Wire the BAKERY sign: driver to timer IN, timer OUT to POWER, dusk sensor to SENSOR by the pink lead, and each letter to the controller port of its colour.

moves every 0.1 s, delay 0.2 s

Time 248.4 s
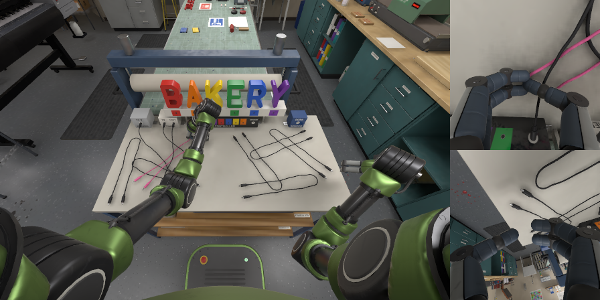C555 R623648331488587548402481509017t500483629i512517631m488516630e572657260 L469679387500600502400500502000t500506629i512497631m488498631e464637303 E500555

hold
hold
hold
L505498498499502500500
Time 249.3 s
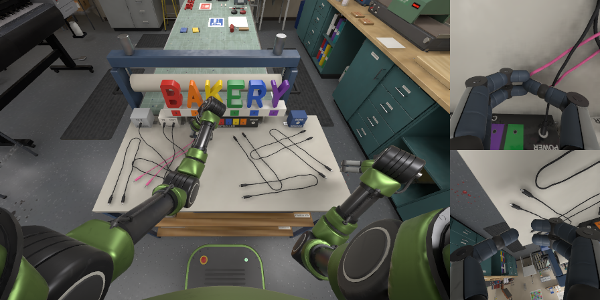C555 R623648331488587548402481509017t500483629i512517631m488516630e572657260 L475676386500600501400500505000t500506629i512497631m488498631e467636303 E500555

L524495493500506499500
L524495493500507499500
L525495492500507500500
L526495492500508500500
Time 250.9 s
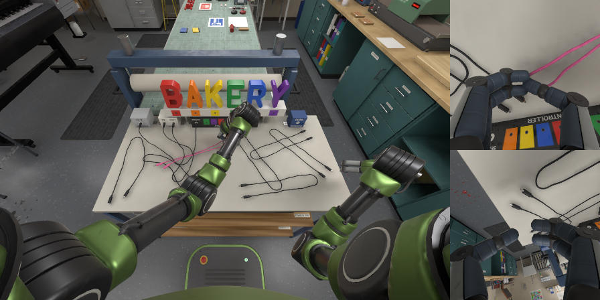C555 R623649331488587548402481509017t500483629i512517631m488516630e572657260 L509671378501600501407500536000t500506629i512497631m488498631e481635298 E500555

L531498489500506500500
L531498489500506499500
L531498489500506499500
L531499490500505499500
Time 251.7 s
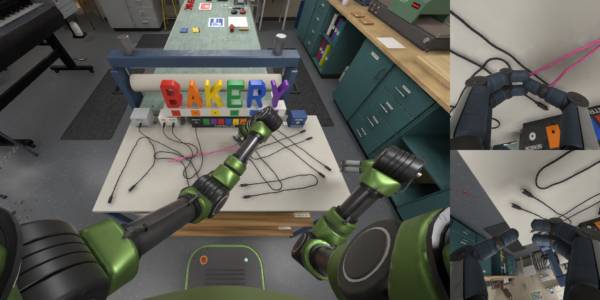C555 R623649331488587548402481509017t500483629i512517631m488516630e572657260 L529671372501600501412500548000t500506629i512497631m488498631e491631297 E500555

L531500489500503499500
L531500490500503500500
L531501490500503500500
L531501490500503500500
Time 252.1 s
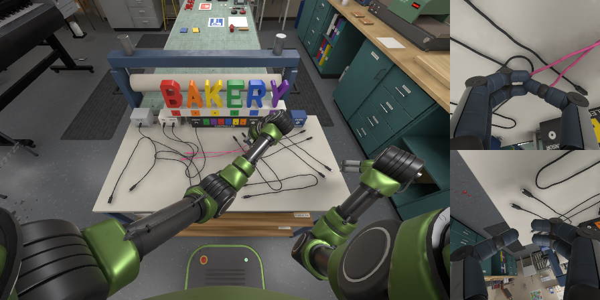C555 R623649331488587548402481509017t500483629i512517631m488516630e572657260 L540671369501600501414500551000t500506629i512497631m488498631e496628296 E500555

L531501489500503499500
L530500489500503499500
L529500490501503500500
L526500491501503500500
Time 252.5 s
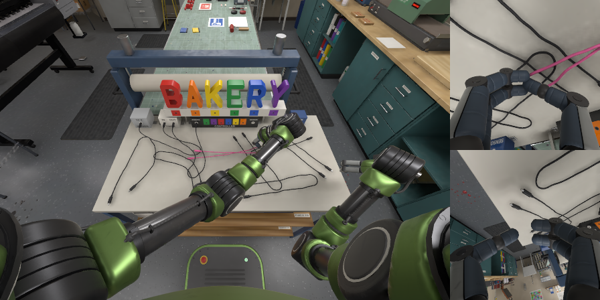C555 R623649331488587548402481509017t500483629i512517631m488516630e572657260 L550672366501600501416500554000t500506629i512497631m488498631e502622296 E500555

L518500493
L510499496
hold
hold
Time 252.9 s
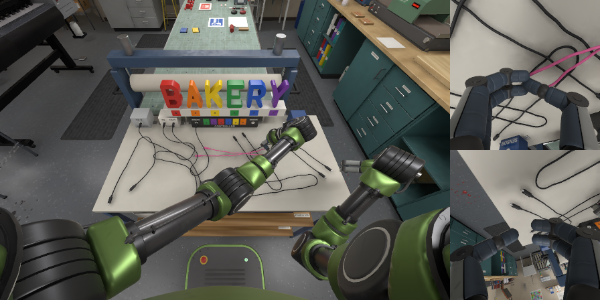C555 R623649331488587548402481509017t500483629i512517631m488516630e572657260 L559672363501600501418500557000t500506629i512497631m488498631e507617296 E500555

hold
hold
L499506499
L499513499
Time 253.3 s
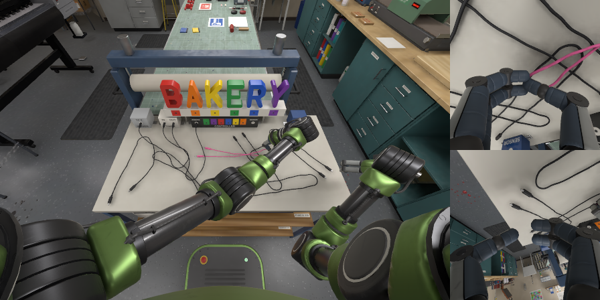C555 R623649331488587548402481509017t500483629i512517631m488516630e572657260 L560672363501600501418500557000t500506629i512497631m488498631e508617295 E500555

L499519499
L499519499m500512491
L499514499t500491492i500506494m500506494
Lt500503498i500494498m500494498
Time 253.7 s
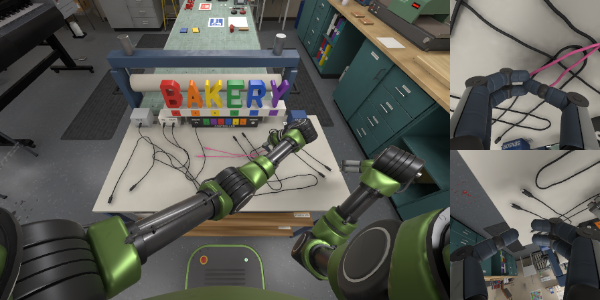C555 R623649331488587548402481509017t500483629i512517631m488516630e572657260 L560675363501600501418500557000t500506629i512497631m488498631e508616296 E500555

Lt500512501i500486500m500485500
Lt500515502i500484501m500484501
Li500488501
Lt500505501i500495501
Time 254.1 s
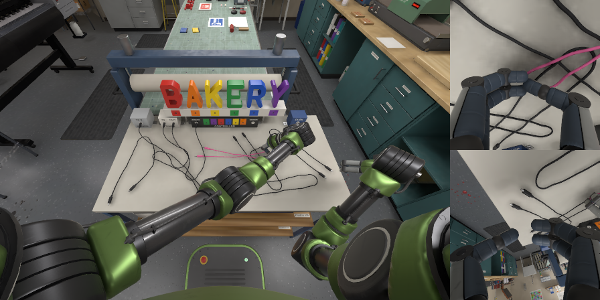C555 R623649331488587548402481509017t500483629i512517631m488516630e572657260 L560679363501600502418500557000t500508627i512493629m488493629e508616296 E500555

Lt500501500i500499500m500498500
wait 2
L498495498
L498491498
L499485499
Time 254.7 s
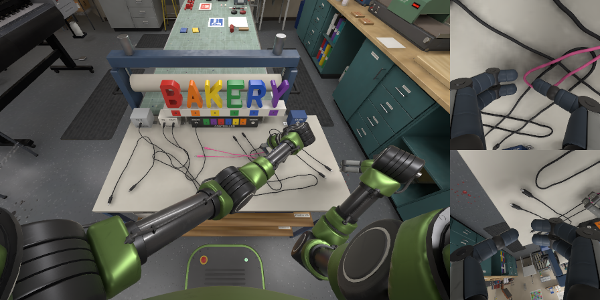C555 R623649331488587548402481509017t500483629i512517631m488516630e572657260 L560679363501600502418500557020t500519629i512482631m488482631e508616296 E500555

L497480499500499500500t500502500i500498500m500498500
L486475498500497500500
L470474496500495500500
L448478493502494499500
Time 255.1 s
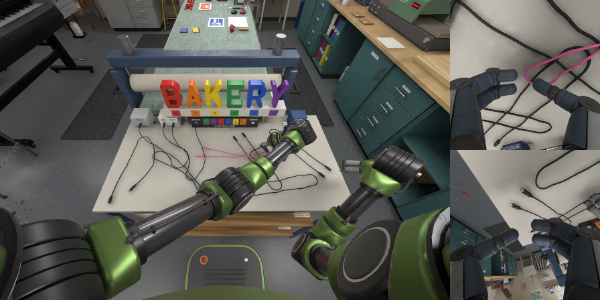C555 R623649331488587548402481509017t500483629i512517631m488516630e572657260 L560675363501600502418500557021t500520629i512482631m488481631e508617295 E500555

L431483491505495497500
L420490488507496496500
L415494487509497497500
L414498487509496498500
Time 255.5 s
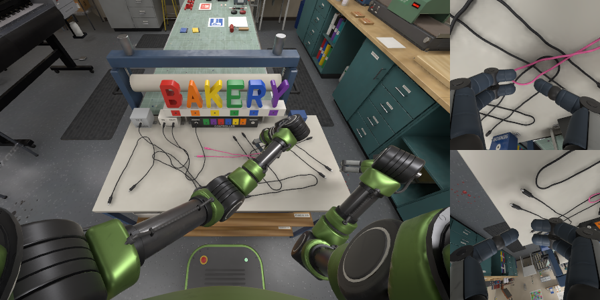C555 R623649331488587548402481509017t500483629i512517631m488516630e572657260 L547668362502600504415500552024t500521630i512480631m488480631e499628292 E500555

L414501487508495500500
L415504488506493501500
L415505488504492501500
L415508489502490501500
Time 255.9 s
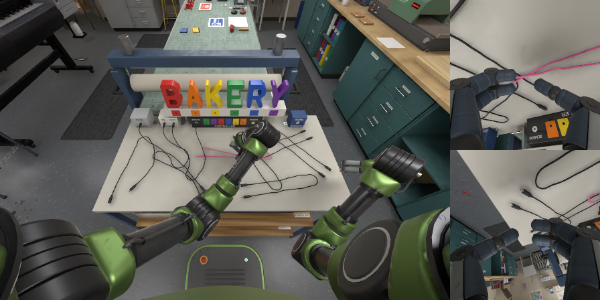C555 R623648332488587548402481509017t500483629i512517631m488516630e572657260 L521667358506599513413498549024t500521630i512480631m488480631e481645282 E500555

L416510489500488502500
L423515490497486502500
L433518492494485501500
L454516495492486500500
